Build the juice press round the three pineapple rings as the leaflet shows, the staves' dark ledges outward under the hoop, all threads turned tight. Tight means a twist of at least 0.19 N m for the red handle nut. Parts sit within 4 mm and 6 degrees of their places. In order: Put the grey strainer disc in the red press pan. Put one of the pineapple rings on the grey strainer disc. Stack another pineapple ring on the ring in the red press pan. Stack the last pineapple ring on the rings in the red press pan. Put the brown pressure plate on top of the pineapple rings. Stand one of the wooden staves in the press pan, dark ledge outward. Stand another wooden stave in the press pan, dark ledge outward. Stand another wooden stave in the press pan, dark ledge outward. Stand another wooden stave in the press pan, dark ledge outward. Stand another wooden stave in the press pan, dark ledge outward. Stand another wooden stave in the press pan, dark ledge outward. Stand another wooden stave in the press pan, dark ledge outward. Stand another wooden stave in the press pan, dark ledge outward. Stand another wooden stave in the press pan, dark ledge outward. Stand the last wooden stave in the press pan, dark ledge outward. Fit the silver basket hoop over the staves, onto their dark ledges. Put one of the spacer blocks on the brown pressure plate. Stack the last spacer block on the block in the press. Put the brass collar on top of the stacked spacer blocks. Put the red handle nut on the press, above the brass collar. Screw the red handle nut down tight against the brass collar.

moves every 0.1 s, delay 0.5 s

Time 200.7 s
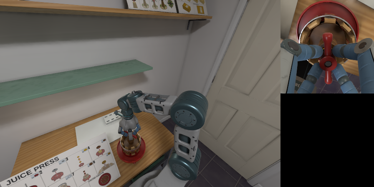C534 R482646350500600500597500523034t500475656i527500656m500528656r474500656e538556311

Rm500507499
Rt500498500i503500500
hold
R502500500
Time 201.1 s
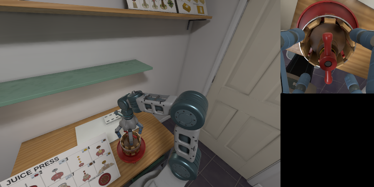C534 R482645350500600500597500523120t500431658i569500658m500569658r433500658e538556311

R509501502
R517501505
R520500511
R520500516
R517501519
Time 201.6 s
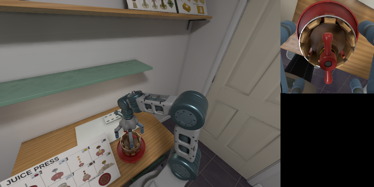C534 R482645350500600500597500523142t500420658i580500658m500580657r420500658e538556311

R516500521500499500500
R520500524500496500500
R526500524500492500500
R531500514501491500500
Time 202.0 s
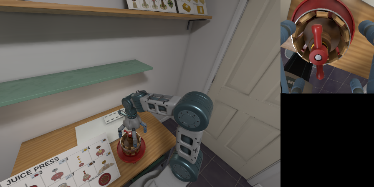C534 R489646353500600500597500523142t500419658i581500658m500580657r420500658e541556310

R531500500501491500500t500502500
R525500486500490500500
R515500477500490499500
R499500473500490499500
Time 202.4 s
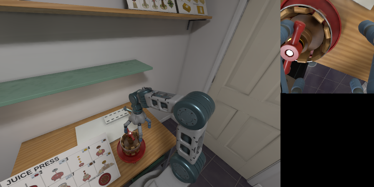C534 R497646363500600499596500527143t500418657i581500658m500580657r420500658e542557312

R485500474500490500500t500501500
R473501482500490500500t500499500
R465501493499490500500
R462500508499490500500
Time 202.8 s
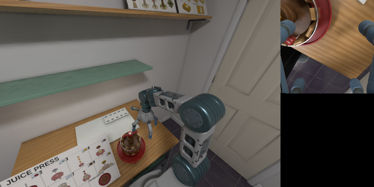C534 R509646361499600500591501541142t500420657i581500658m500580657r420500658e548556304

R465500522500490500500t500497500
R476500532500490500500
R487500538500491500500
R502500538500491501500e489508520
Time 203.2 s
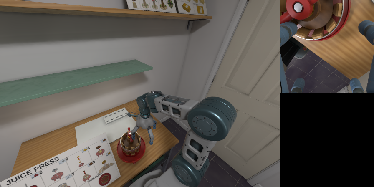C534 R502646352500600501584500554139t500422658i581500658m500580657r420500658e547555305

R515501533501491501500e499508514
R525500521501490500500t500501500
R529500507501490500500t500502500
R526501493501491500500
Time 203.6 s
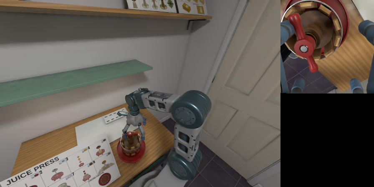C534 R489646362501600499575500567143t500419658i581500658m500580657r420500658e536557316

R520500481501491500500t500502500
R506500472500490500500
R492500470500490500500
R478500474499490500500
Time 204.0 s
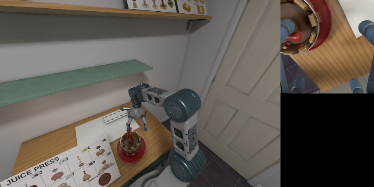C534 R495646374500600499564500577144t500417657i581500658m500580657r420500658e538559319

R467500482499490500500
R461501496499490499500
R460500509500490500500t500498500
R466500523500490500500t500498500
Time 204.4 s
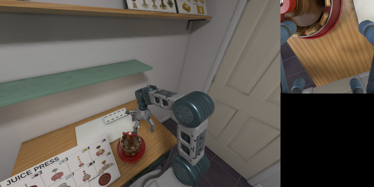C534 R501647365500600501553500585141t500421658i581500658m500580657r420500658e543557310

R476500532500490500500
R491501536500491501500
R505501534501491501500
R518500525501491501500
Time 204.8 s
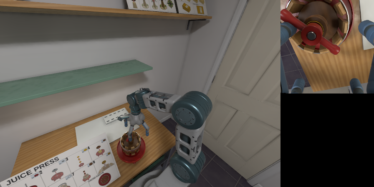C534 R488647360501600500539500592141t500421658i581500658m500580657r420500658e536557315

R525500514501490500500t500502500
R527500499501490500500
R524500485500490500500t500502500
R513500473500490500500
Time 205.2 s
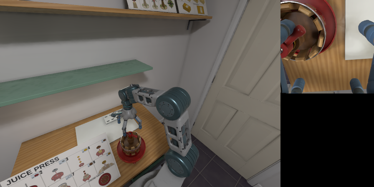C534 R480647373500600499525501597144t500418657i581500658m500580657r420500658e528560325

R501500467500490499500
R485500467500490499500
R473500472499490500500t500498500
R463500484499490500500
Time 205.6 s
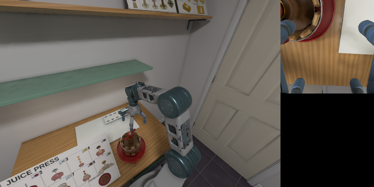C534 R488647378500600500512500599142t500419657i581500658m500580657r420500658e532560324

R459500497499491500500t500498500e477507513
R461501511500491500500
R469501522500490500500t500499500
R482500530500490501500
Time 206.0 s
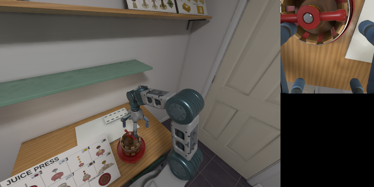C534 R488647364500600501495499600140t500421658i581500658m500580657r420500658e535557316

R495500533500491501500t500501500
R510500527501491501500t500502501
R520501519501490500500t500503501
R527500504501490500500
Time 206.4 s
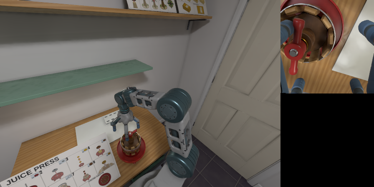C534 R472647364501600500480500598143t500418657i581500658m500580657r420500658e524560324

R528500491500490500500t500502500
R521500476500490500500
R513500472500491500500
R511500492t500498499
